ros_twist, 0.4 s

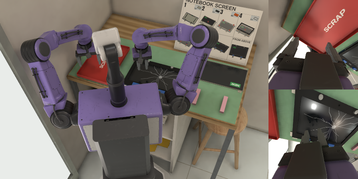R 399 -129 90, 0 0 -100, 0 -100 0, 30. L 469 152 95, 0 0 -100, 0 -100 0, 94. Base. Camera -663 -46 1228, 63 -2 -78, -10 -99 -6

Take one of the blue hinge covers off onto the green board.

right_twist: {linear: {x: 0.000, y: -0.003, z: 0.002}, angular: {x: 0.00, y: 0.00, z: 0.00}}
right_gripper: {position: 0.030}
left_twist: {linear: {x: 0.003, y: -0.003, z: 0.000}, angular: {x: 0.00, y: 0.00, z: 0.00}}
left_gripper: {position: 0.094}
cmd_vel: {linear: {x: 0.001, y: 0.000}, angular: {z: -0.464}}
